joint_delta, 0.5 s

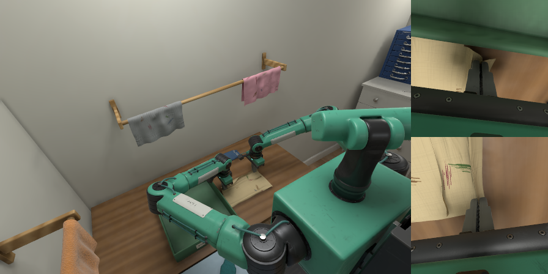R joints 85 32 -104 100 79 -72 -20, 579 -122 805, 5 1 -100, 100 0 5, 2. L joints 84 29 -104 100 78 -73 -16, 568 94 804, 6 -1 -100, 100 0 6, 2. Torso joints 598. Base. Camera -105 431 1730, 74 -30 -60, -46 -88 -13

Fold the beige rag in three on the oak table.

R519527492596400505589501 L518524484609366501618501 B500500500
